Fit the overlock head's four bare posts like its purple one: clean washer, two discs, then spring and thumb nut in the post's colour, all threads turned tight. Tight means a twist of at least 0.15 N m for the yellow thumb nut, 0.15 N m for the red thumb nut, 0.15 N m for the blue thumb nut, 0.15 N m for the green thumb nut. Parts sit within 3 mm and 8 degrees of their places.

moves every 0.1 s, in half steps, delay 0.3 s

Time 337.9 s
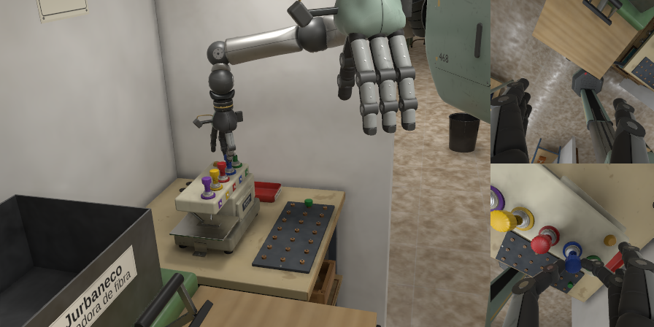C522 R478642622498600502467498594022t500481644i523577645m500521646r477577645e550555614 L537547406501600500484500599126t500576645i523426647m500426647r477426647e609471380

R504496497500394500500t500496500m500502500
R504496497500394500500t500497500
R504496497498394500500
R504496499500394500500t500499500i500506497r500506497
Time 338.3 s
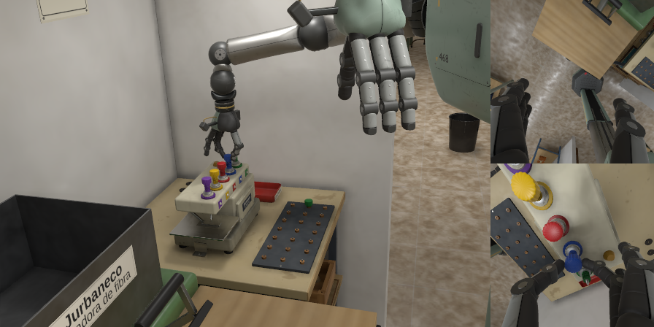C522 R479643622498600501416498554026t500478644i523577645m500522646r477577645e550554615 L537547406501600500484500599126t500576645i523426647m500426647r477426647e609471380

R506498501500394500500t500498500i500514492r500513493
R504498501500396500500i500519488r500514492e491486496
R502496502500396500500i500518488r500514492
R502496500500394500500i500513491m500501500r500511492
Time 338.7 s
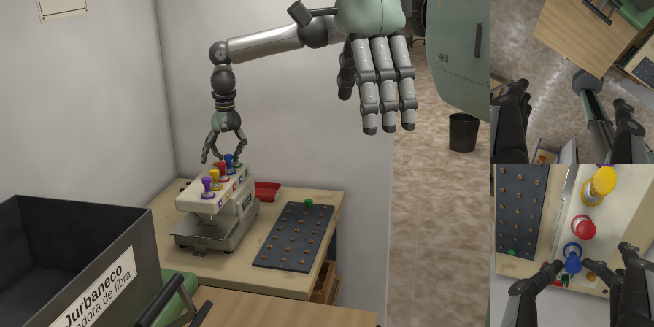C522 R479643622498600500403498477030t500476644i523580644m500524646r477580644e550552616 L537547406501600500484500599126t500576645i523426647m500426647r477426647e609471380

R502498500498392500500r500510493
R504498499500394500500i500504497r500507494
R502496500500396502500r500505496
R502496500500396500500
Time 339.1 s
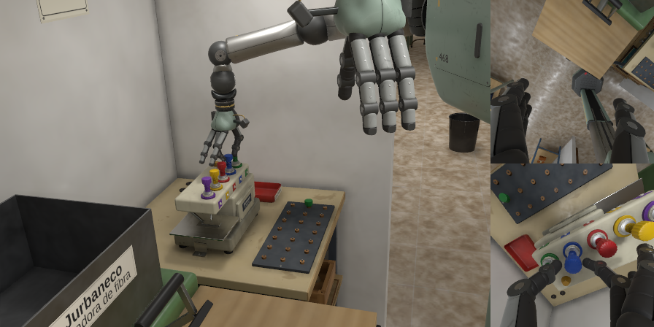C522 R479643622499600498449498414032t500475644i523600631m500524646r477596635e549550615 L537547406501600500484500599126t500576645i523426647m500426647r477426647e609471380

R502496500500394500500r500503497
R502498500500394500500
R500498500500394500500
R502498498500396500500e486484489
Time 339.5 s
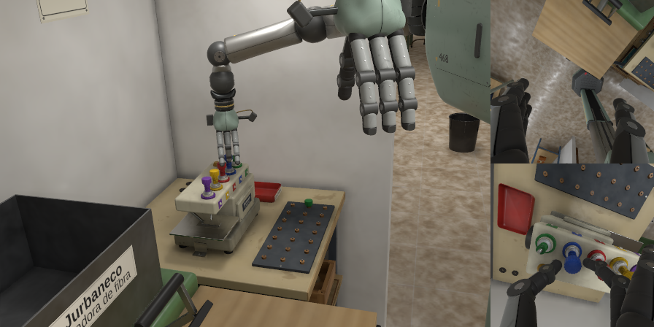C522 R479643622500600498526498403032t500474644i523602630m500525646r477600632e547548614 L537547406501600500484500599126t500576645i523426647m500426647r477426647e609471380

R502496498500396500500r500503498
R502496498500392502500
R502496498500394502500
R502496498500396500500
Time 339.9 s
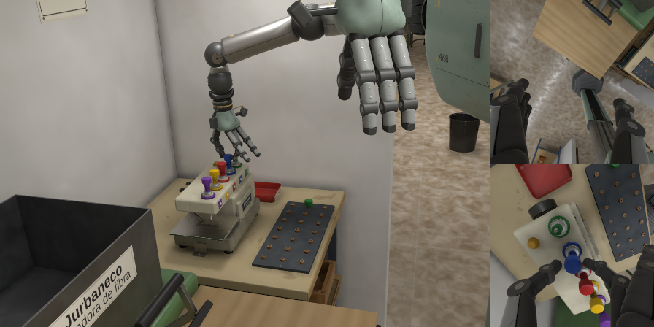C522 R479643622502600499587498451032t500474644i523602630m500525646r477600631e545544613 L537547406501600500484500599126t500576645i523426647m500426647r477426647e609471380

R502496498500394500500
R502498498500394500500t500501500m500499500
R504498497500394500500t500504500m500495500
R501496496500398500500
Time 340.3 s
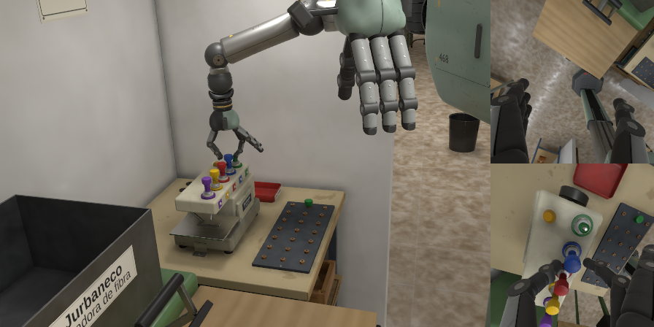C522 R479643622501600500596498528032t500474644i523602630m500525646r477602629e545542612 L537547406501600500484500599126t500576645i523426647m500426647r477426647e609471380

R504496497500418500500m500495500
R502496498500438500500t500504500m500495500
R504498499500468500500m500501500
Rt500502500m500496499
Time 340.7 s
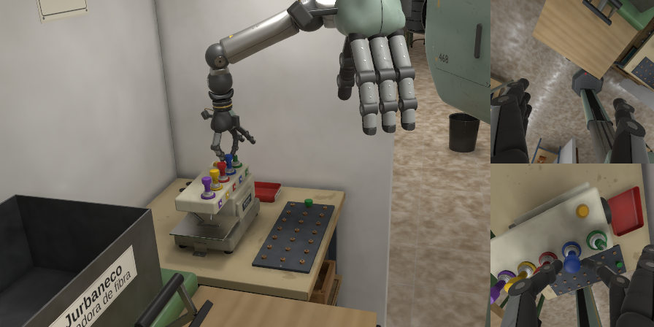C522 R478643622501600501550498587026t500477644i523602630m500521646r477603629e545539613 L537547406501600500484500599126t500576645i523426647m500426647r477426647e609471380

Rt500507497i500498502m500487495r500496504
Rt500512495i500495504m500478491r500494505
Rt500514494i500492507m500477490r500494505
Rt500515495m500477491r500494505
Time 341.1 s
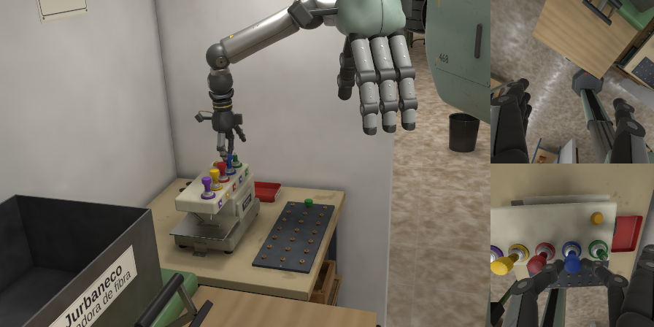C522 R478643622500600502530498595023t500479645i523602630m500520647r477603629e545539613 L537547406501600500484500599126t500576645i523426647m500426647r477426647e609471380

R504496497500514500500i500494505r500494505
R504496497500540500500i500493505r500493505
R504498499500568502500
R504498499500592502500
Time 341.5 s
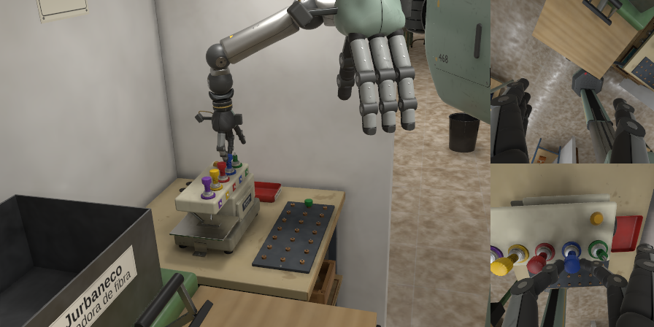C522 R478643622500600501532498595020t500480644i523595636m500518646r477596635e545539613 L537547406501600500484500599126t500576645i523426647m500426647r477426647e609471380

R504498499500604500500m500477490r500495503
R504498499500608500500r500494503e488512490
R504498499500608500500
R504498499500606500500r500495503
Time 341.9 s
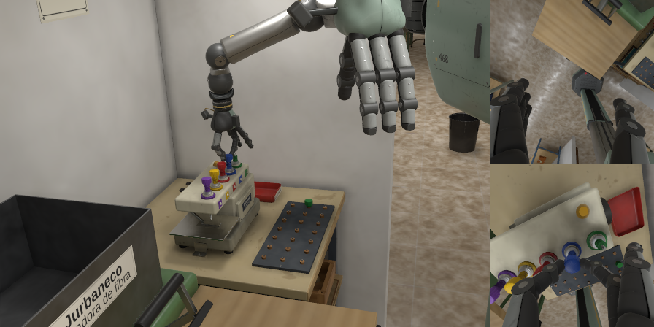C522 R479643622501600501577499563020t500480644i523587642m500518646r477590639e545542613 L537547406501600500484500599126t500576645i523426647m500426647r477426647e609471380

R504498499500608500500r500495503
R504498499500608500500
R504498499500606500500
R504498497500608500500r500499500
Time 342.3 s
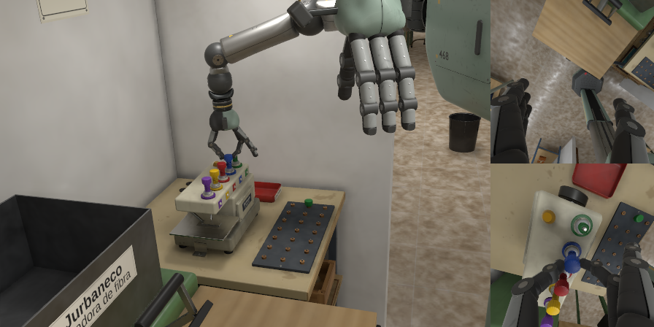C522 R479643622501600499599498487020t500480644i523586642m500518646r477583643e546544612 L537547406501600500484500599126t500576645i523426647m500426647r477426647e608471379

R504500497502606500500
R506500497502606500500
R504498497500606500500r500499500
R504500497500606500500
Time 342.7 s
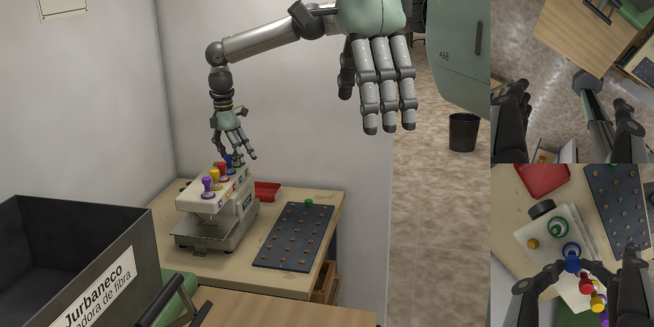C522 R479643622501600498559498419020t500480644i523586642m500518646r477580645e547547613 L537547406501600500484500599126t500576645i523426647m500426647r477426647e608471379

R506500497500606500500e505506505
R504500497500608500500
R504500497500608500500
R504500497500608500500
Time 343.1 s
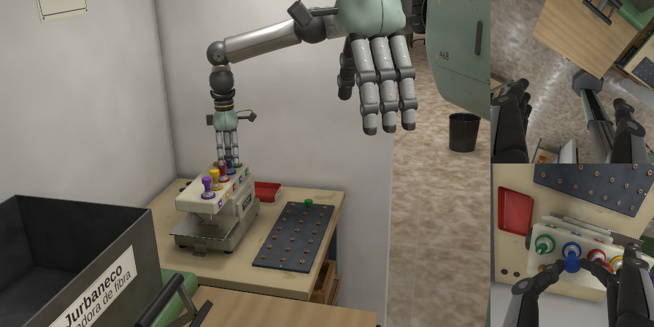C522 R479643622499600498483498401020t500480644i523586642m500518646r477579645e549549615 L537547406501600500484500599126t500576645i523426647m500426647r477426647e608471380

R504500497500606500500
R504500497500606500500
R504500497500606500500
R504500497500608500500
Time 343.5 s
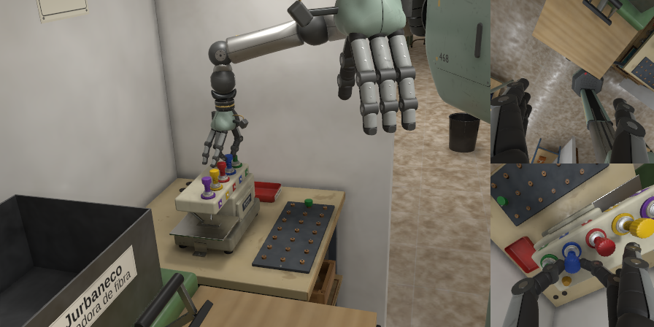C522 R479643622498600499417497445020t500480644i523586642m500518646r477578645e550551616 L537547406501600500484500599126t500576645i523426647m500426647r477426647e609471380

R504500497500608500500
R504500497500608498500
R504500497500608498500e487508486
R504500497502608500500
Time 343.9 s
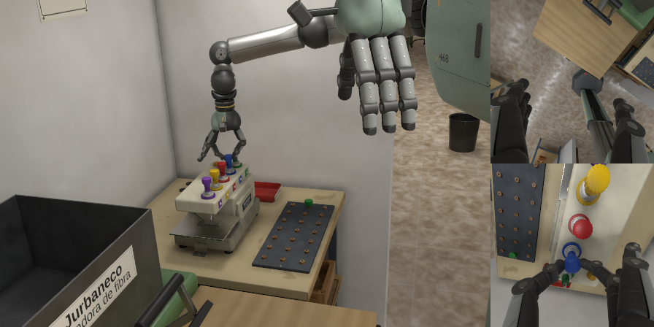C522 R479643622497600500402497521020t500480644i523586642m500518646r477578645e551554616 L537547406501600500484500599126t500576645i523426647m500426647r477426647e609471380

R506500497502592500500t500507498i500501499m500488496
R506500497500564500500t500499500i500501500m500499500
R506500497500518500500m500501500
R506500497500466500500t500499500
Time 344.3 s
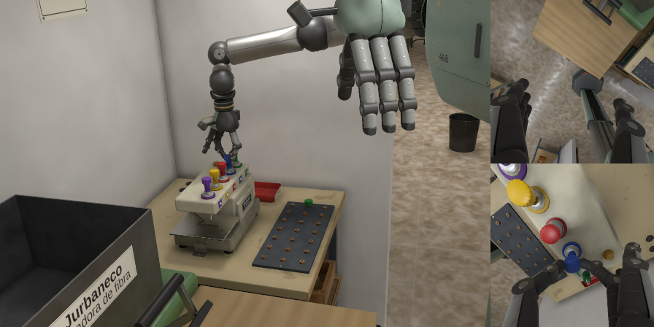C522 R478643622498600502448497585020t500481644i523586642m500518646r477578645e550556614 L537547406501600500484500599126t500576645i523426647m500426647r477426647e609471380

R506500497500426500500t500499500
R506498497500404500500t500498500m500500499r500502499
R506498497500394500500t500495500i500499501m500503500e496486503
R504498497500394500500t500496500
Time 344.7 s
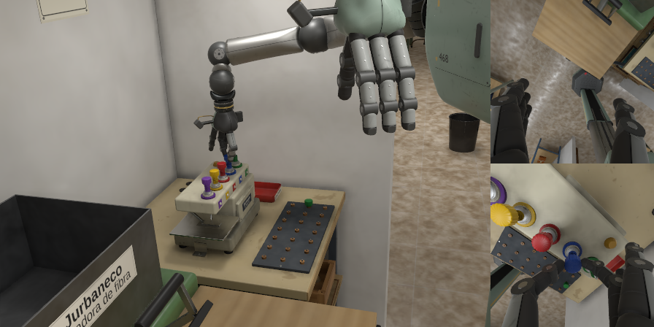C522 R479643622498600502447497585024t500479644i523586642m500521647r477578645e550556615 L537547406501600500484500599126t500576645i523426647m500426647r477426647e609471380

R504496497500394500500t500498500i500500501m500502500
R504496499500394500500t500499500i500502499m500501500r500502499
R504496499500396500500t500499500i500507495r500511494
R504496501500394500500i500509494r500516490
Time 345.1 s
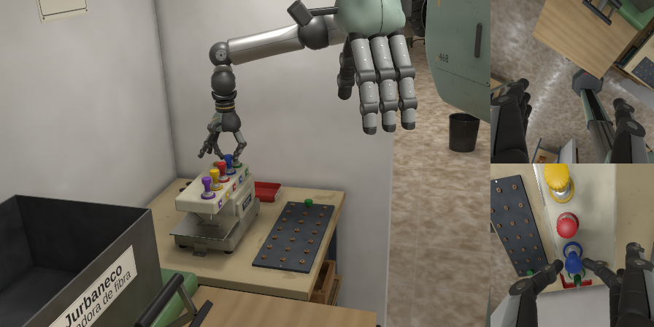C522 R479643622497600501403497523030t500476644i523586642m500524647r477580644e551553616 L537547406501600500484500599126t500576645i523426647m500426647r477426647e609471380

R504496501500396500500i500513490r500516490
R504498501500394500500t500499500i500511491r500513491
R502498500500394500500i500507494r500508494
R502498500500394500500i500504496r500505496e482486489
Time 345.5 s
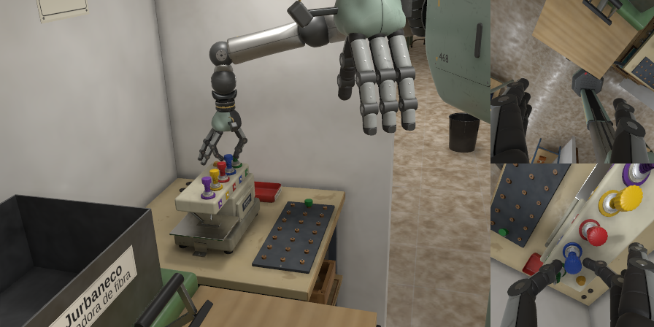C522 R479643622498600499416498446031t500475644i523593638m500524647r477591638e550551616 L537547406501600500484500599126t500576645i523426647m500426647r477426647e609471380

R500496500500396500500
R502496500500396500500r500502498
R502496500500394500500i500501499
R502496500500394500500
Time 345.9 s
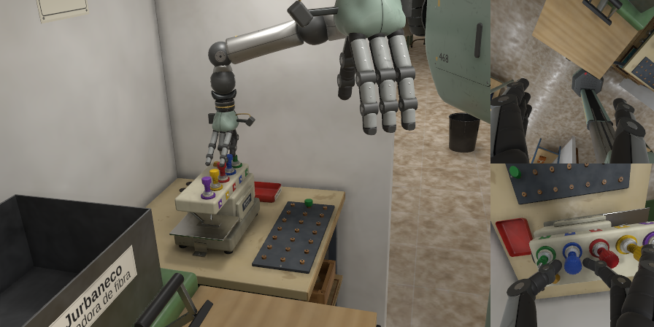C522 R479643622499600498479498402032t500474645i523601630m500524647r477601631e548548615 L537547406501600500484500599126t500576645i523426647m500426647r477426647e609471380

R502496498500394500500r500502498
R502498498500394500500
R500498498500394500500
R500498500500394500500
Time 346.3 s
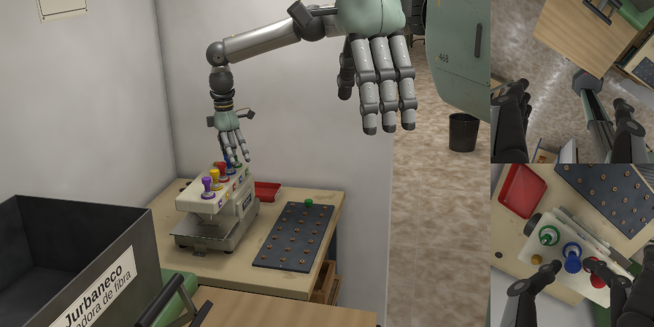C522 R479643622501600498556498417032t500474645i523602629m500524647r477600631e547546613 L537547406501600500484500599126t500576645i523426647m500426647r477426647e609471380

R502496498500394500500
R504496497500394500500
R502496498500394502500e491482498
R502496498500394500500
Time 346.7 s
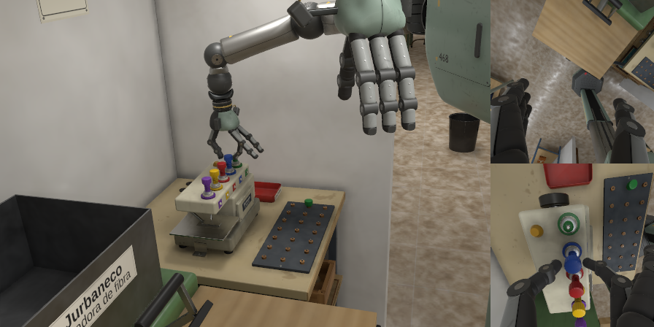C522 R479643623502600500598498482032t500474645i523602629m500524647r477600631e545544612 L537547406501600500484500599126t500576645i523426647m500426647r477426647e609471380

R502496498500394500500t500503500m500497500r500502498
R501498496500394500500t500504500m500495500
R504498497500408500500
R504498497500428500500t500504500m500495500
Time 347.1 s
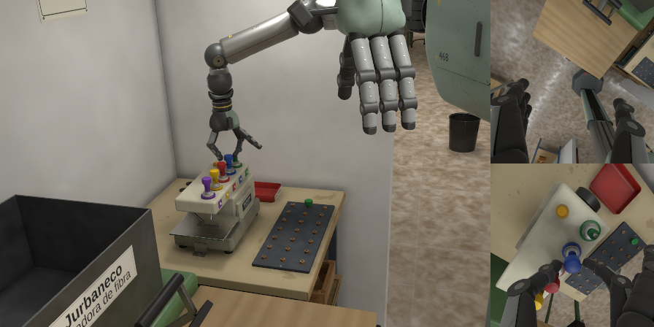C522 R478643622501600501581498558032t500474645i523602629m500524647r477600631e545540612 L537547406501600500484500599126t500576645i523426647m500426647r477426647e609471380

R504496499500454500500t500504500m500495500
R504496499500480500500m500499500
Rt500502499m500495498
R504498497t500508497i500497503m500486494r500500499
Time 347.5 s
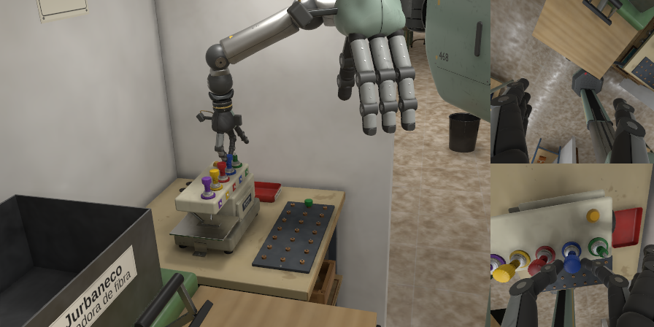C522 R478643622500600502532498595024t500478645i523602629m500520647r477600632e545538612 L537547406501600500484500599126t500576645i523426647m500426647r477426647e609471380

Rt500514494i500495504m500477490r500497503
Rt500515494i500494505m500476490r500494505
Ri500494505r500494504
Ri500494505r500494504
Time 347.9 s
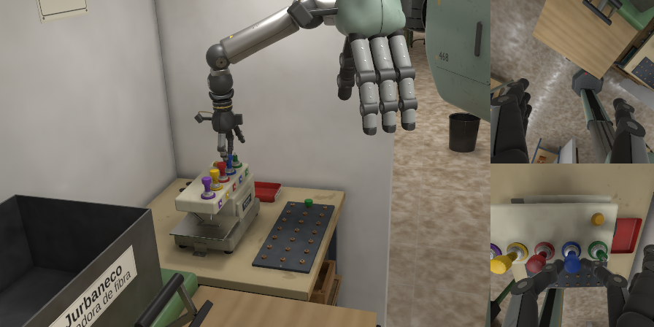C522 R478643622500600502527498596021t500479644i523601630m500518646r477598633e545538612 L537547406501600500484500599126t500576645i523426647m500426647r477426647e609471380

Ri500493505r500495503
Ri500493504r500493504
Ri500493504r500493504
Ri500493504r500493504
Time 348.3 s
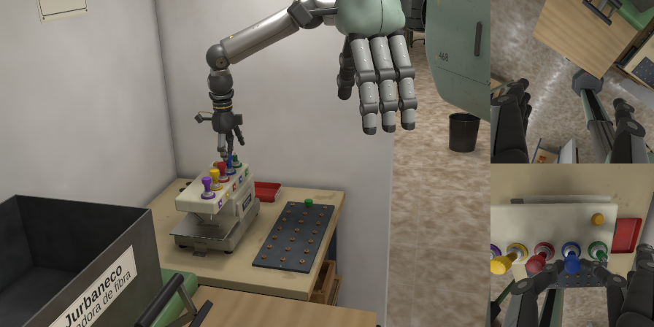C522 R478643622500600502527498596020t500480644i523594636m500517646r477591638e545538612 L537547406501600500484500599126t500576645i523426647m500426647r477426647e609471380

R504496497500504500500i500493504r500494503
R504496497500528500500i500493504r500495503
R504496497500556502500i500493504r500496502
R504496497500580502500
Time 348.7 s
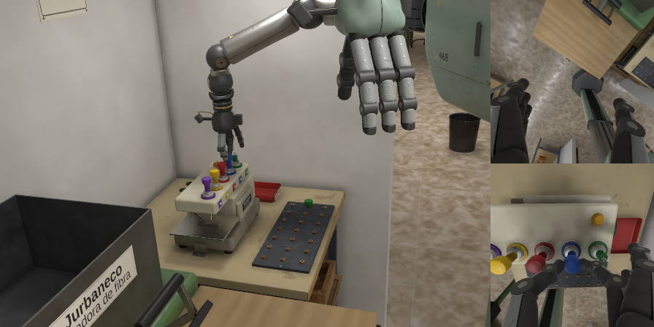C522 R478643622500600502528498596020t500480644i523586641m500517646r477584642e545538612 L537547406501600500484500599126t500576645i523426647m500426647r477426647e609471380

R504496497500598500500
R504496497500606500500
R504496497500608502500t500515495r500498500
R504496497500608502500
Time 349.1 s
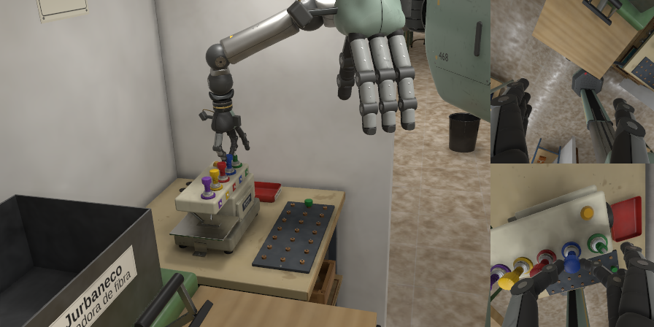C522 R479643622501600502569498573020t500480644i523579645m500517646r477579645e545541612 L537547406501600500484500599126t500576645i523426647m500426647r477426647e609471380

R504498497500608500500
R506498497500608500500
R506498497500608500500
R506498499500608500500e500506500
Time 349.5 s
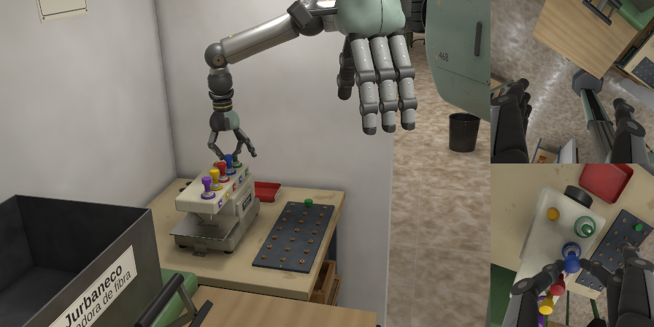C522 R479643622501600500600499500020t500480644i523578645m500518646r477577645e545544612 L537547406501600500484500599126t500576645i523426647m500426647r477426647e609471380

R506498497500608500500
R506498497500608500500
R506498497500608500500
R506498497500606500500
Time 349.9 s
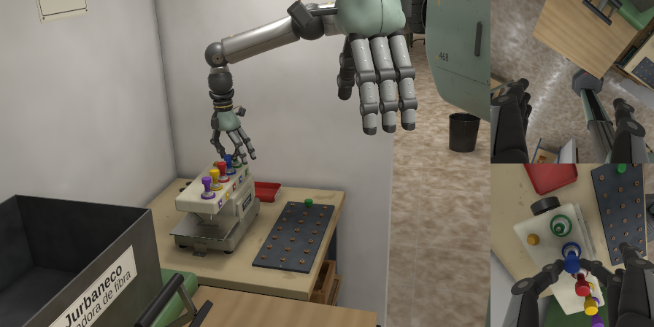C522 R479643622501600498569498427020t500480644i523578645m500517646r477577645e547546613 L537547406501600500484500599126t500576645i523426647m500426647r477426647e609471380

R506498497500608500500
R506498497502606500500
R506498497502608500500
R506498497500608500500
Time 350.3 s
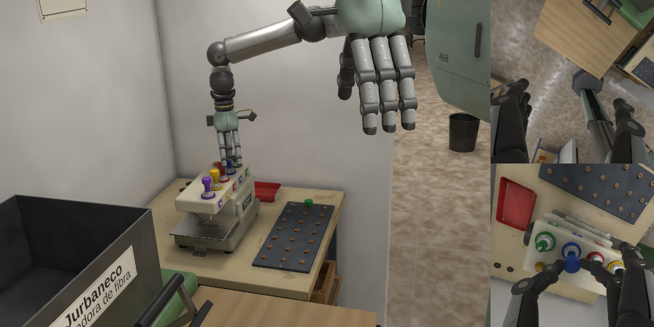C522 R479643622499600497494497400020t500480644i523578645m500517646r477577645e549549615 L537547406501600500484500599126t500576645i523426647m500426647r477426647e609471380

R506498497500608500500
R506498497500606500500
R506498497500608500500e495506497
R506500497500608500500
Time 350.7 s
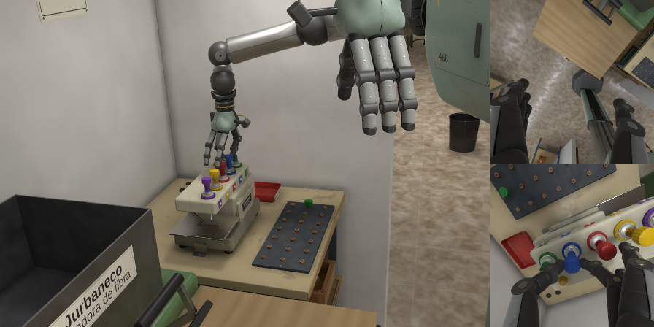C522 R479643622498600499424497436020t500480644i523578645m500518646r477577645e550551616 L537547406501600500484500599126t500576645i523426647m500426647r477426647e609471380

R505498495500608500500
R505498495500610498500
R506500497500608498500
R506500497500606500500
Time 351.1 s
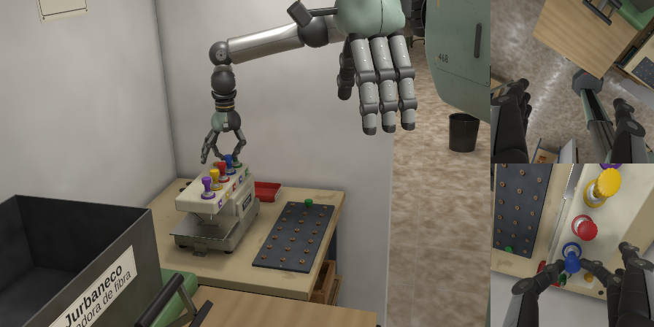C522 R479643622497600500401497511020t500481644i523578645m500518646r477577645e551553616 L537547406501600500484500599126t500576645i523426647m500426647r477426647e609471380

R506500497500602500500t500510496m500482493
R506500497500578498500t500503499m500493498
R506500497500546498500t500499500m500500501
R505500495500492500500m500501500
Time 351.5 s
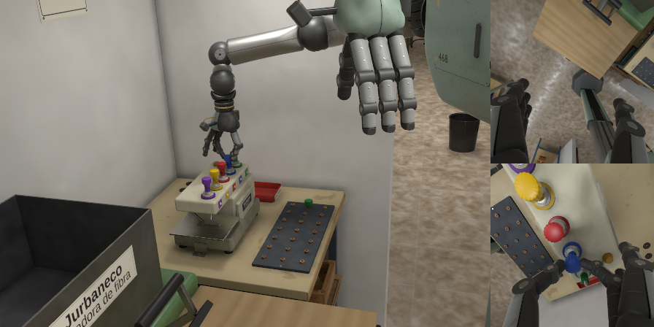C522 R478643622498600501440497580020t500481644i523578645m500519646r477577645e550556615 L537547406501600500484500599126t500576645i523426647m500426647r477426647e609471380

R506500497500442500500t500499500
R506498497500412500500t500498500e500488502
R505498495500400500500t500496500i500503498m500501499r500503499
R504498497500394500500t500495500m500503499
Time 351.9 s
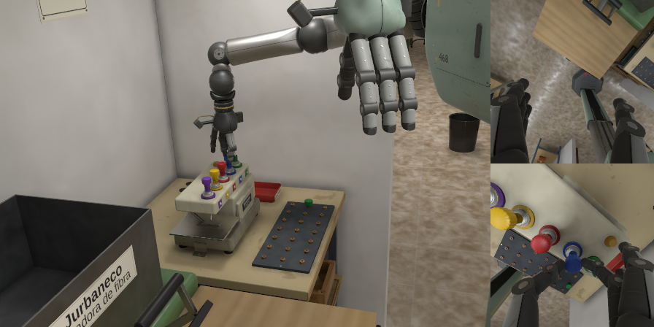C522 R479643622498600502453498588024t500480644i523578645m500522647r477577645e550556614 L537547406501600500484500599126t500576645i523426647m500426647r477426647e609471380

R504496497500396500500t500497500i500503499
R506496499500394500500t500498500
R504496499500394500500t500499500i500510494r500511494
R504496501500394500500t500499500i500513492m500500501r500514492
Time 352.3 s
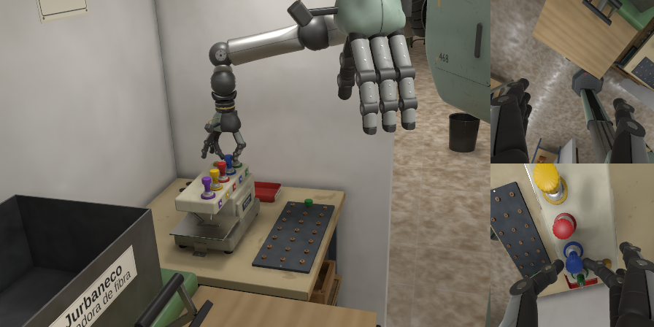C522 R479643621498600501406498533029t500476644i523580644m500524646r477579644e551554616 L537547406501600500484500599126t500576645i523426647m500426647r477426647e609471380

R504496501500394500500t500499500i500516489m500499500r500514492
R504498501500396500500i500513491r500512492e493484495
R502498500498394500500i500509493r500510492
R502496500498396500500t500499500r500507494
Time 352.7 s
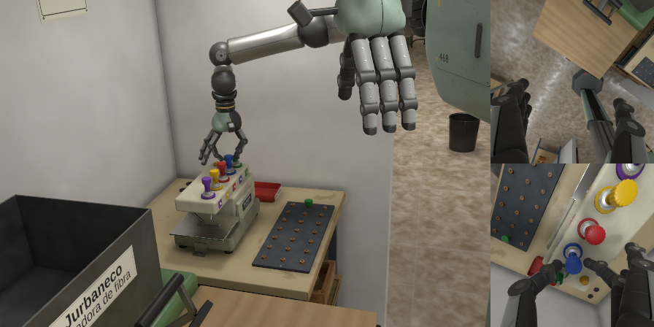C522 R479643621498600499411498455032t500475644i523590639m500525647r477590639e550552616 L537547406501600500484500599126t500576645i523426647m500426647r477426647e609471380

R502496500500394500500i500502498
R502496500500394502500i500501499
R502498500500396502500i500501499r500501499
R502498500500394500500i500503497r500501499
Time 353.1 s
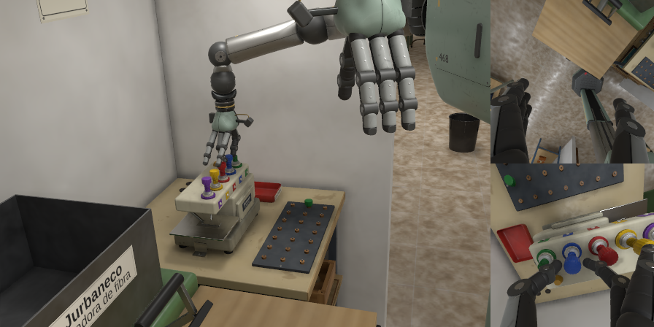C522 R480643622499600498470497405032t500474645i523601630m500524646r477601631e549549615 L537547406501600500484500599126t500576645i523426647m500426647r477426647e609471380

R502496500500394500500i500503497
R500496498500394500500
R500498498500396500500
R502496498500396500500i500503497
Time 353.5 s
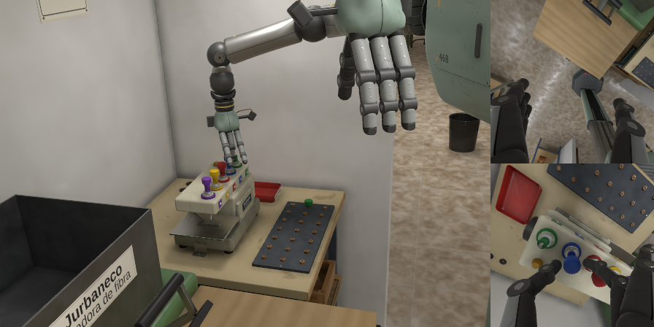C522 R479643622501600498547498412032t500474645i523601631m500524646r477602629e547547614 L537547406501600500484500599126t500576645i523426647m500426647r477426647e609471380

R502496500500394502500
R502498498500394502500e493482495
R502498498500392500500
R501496496500396500500
